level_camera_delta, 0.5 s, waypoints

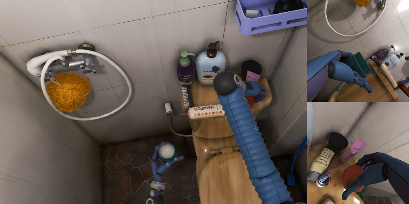R 221 1041 494, 0 100 0, 97 0 26, 86, tips 15 -11 141, 23 88 143, 6 90 142, -11 85 138. L -76 1183 324, 76 -23 61, 63 -1 -78, 71, tips 14 1 145, 23 -88 142, 6 -82 142, -11 -84 137. Camera 1859, -13 89 43, 99 14 0

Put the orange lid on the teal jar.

R422468437501440499485t500510503i500496500m500497500r500498500 L500499500500500500485t501474502i499521498m500512497r500507499
